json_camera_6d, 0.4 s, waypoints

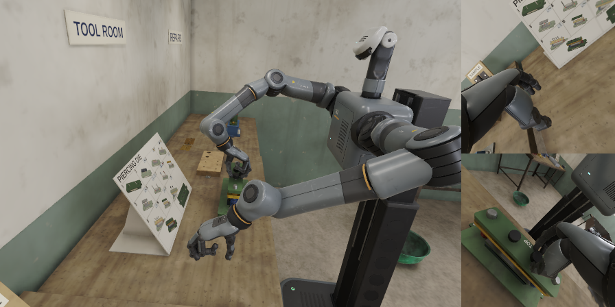R 24 83 1088, -9 92 37, 98 2 19, 26, tips 15 25 123, 25 66 124, 6 68 124, -14 42 57. L -47 266 715, -6 92 38, 100 8 -3, 65, tips 17 -6 123, 27 -87 125, 6 -87 125, -13 -40 66. Base. Camera 633, 6 -92 -38
{"right": {"position": [0.024, 0.083, 1.088], "rotation": [-0.168, -0.382, 0.909, 0.982, 0.015, 0.188], "gripper": 0.026, "thumb": [0.015, 0.025, 0.123], "index": [0.025, 0.066, 0.124], "middle": [0.006, 0.068, 0.124], "ring": [-0.014, 0.042, 0.057]}, "left": {"position": [-0.047, 0.266, 0.715], "rotation": [0.058, -0.373, 0.926, 0.996, 0.081, -0.029], "gripper": 0.065, "thumb": [0.017, -0.006, 0.123], "index": [0.027, -0.087, 0.125], "middle": [0.006, -0.087, 0.125], "ring": [-0.013, -0.040, 0.066]}, "base": [0.000, 0.000, 0.000]}

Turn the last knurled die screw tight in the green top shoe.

{"right": {"position": [0.022, 0.084, 1.086], "rotation": [-0.857, -0.265, 0.443, 0.508, -0.284, 0.813], "gripper": 0.025, "thumb": [0.015, 0.027, 0.123], "index": [0.025, 0.066, 0.124], "middle": [0.006, 0.067, 0.125], "ring": [-0.013, 0.042, 0.057]}, "left": {"position": [-0.047, 0.266, 0.716], "rotation": [0.057, -0.368, 0.928, 0.997, 0.076, -0.032], "gripper": 0.065, "thumb": [0.017, -0.006, 0.123], "index": [0.027, -0.087, 0.125], "middle": [0.006, -0.088, 0.124], "ring": [-0.013, -0.040, 0.066]}, "base": [0.000, 0.000, -0.001]}
